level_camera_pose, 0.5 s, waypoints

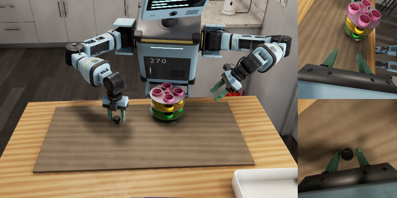R -158 880 1110, 0 100 2, 98 1 -21, 49. L 301 765 1140, -67 74 -3, -5 -1 100, 58. Base. Camera 920, 0 57 82, 100 1 0
R461720527500600502598501479049 L575691535433574497495499600058 B500500500

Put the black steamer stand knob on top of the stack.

R461719527500600502598501479025
